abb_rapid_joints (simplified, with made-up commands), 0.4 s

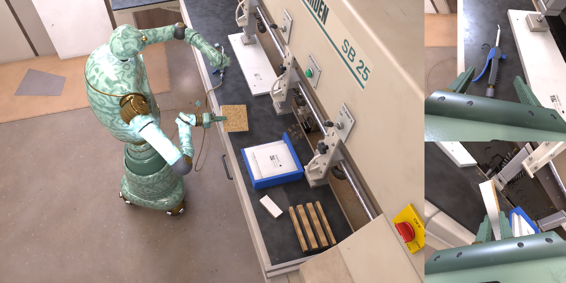R joints 50 51 -86 133 1 -98 -118, 470 -188 995, 97 0 -25, 22 -50 84, 17. L joints 88 19 -96 79 107 -144 6, 566 222 999, 22 67 -71, 95 -32 0, 85. Torso joints 363. Base. Camera 202 -1274 2379, 10 57 -82, 97 -24 -4
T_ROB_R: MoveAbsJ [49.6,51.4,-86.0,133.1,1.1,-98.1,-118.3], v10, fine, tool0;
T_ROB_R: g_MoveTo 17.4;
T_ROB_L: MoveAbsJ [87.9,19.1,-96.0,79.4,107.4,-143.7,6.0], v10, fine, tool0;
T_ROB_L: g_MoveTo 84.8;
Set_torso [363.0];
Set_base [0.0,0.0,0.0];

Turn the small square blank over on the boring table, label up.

T_ROB_R: MoveAbsJ [49.6,50.1,-69.6,136.1,24.2,-99.7,-102.1], v200, fine, tool0;
T_ROB_R: g_MoveTo 0.0;
T_ROB_L: MoveAbsJ [87.8,19.1,-95.9,79.3,107.2,-143.6,5.9], v10, fine, tool0;
Set_torso [363.8];
Set_base [0.0,-0.1,0.0];
